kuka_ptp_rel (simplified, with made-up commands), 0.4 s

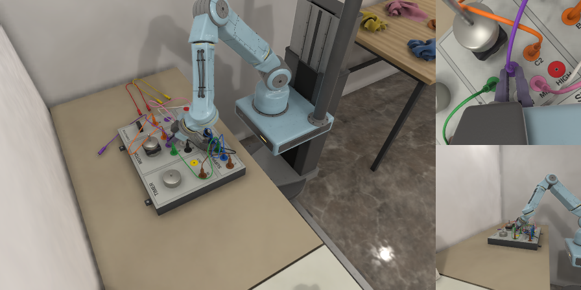R joints 15 37 46 120 -113 66 109, 571 77 71, 56 -35 -75, -51 -86 3, 11. Torso joints 428. Base. Camera 797 848 918, -32 -59 -74, -87 49 -2

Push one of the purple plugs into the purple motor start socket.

PTP_REL {A1 0.04, A2 -0.04, A3 0.03, A4 0.06, A5 -0.01, A6 -0.03, A7 0.05}
GRIP(25.7)
